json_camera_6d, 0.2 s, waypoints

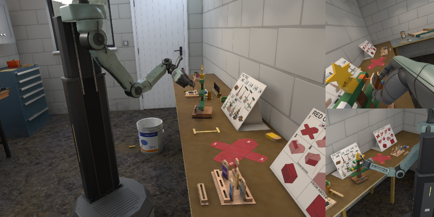R 201 -163 1607, 81 58 1, -22 32 -92, 21, tips 20 30 149, 20 85 150, 8 54 76, -13 51 67. Base. Camera 601, -6 -95 -32
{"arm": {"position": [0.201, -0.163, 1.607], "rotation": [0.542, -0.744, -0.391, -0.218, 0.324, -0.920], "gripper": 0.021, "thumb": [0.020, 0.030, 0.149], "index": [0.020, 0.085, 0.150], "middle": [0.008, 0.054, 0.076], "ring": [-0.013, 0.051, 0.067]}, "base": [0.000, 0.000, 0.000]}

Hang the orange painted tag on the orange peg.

{"arm": {"position": [0.206, -0.163, 1.606], "rotation": [0.535, -0.752, -0.384, -0.219, 0.316, -0.923], "gripper": 0.005, "thumb": [0.020, 0.041, 0.146], "index": [0.021, 0.073, 0.148], "middle": [0.008, 0.054, 0.076], "ring": [-0.013, 0.051, 0.067]}, "base": [0.000, 0.000, 0.000]}
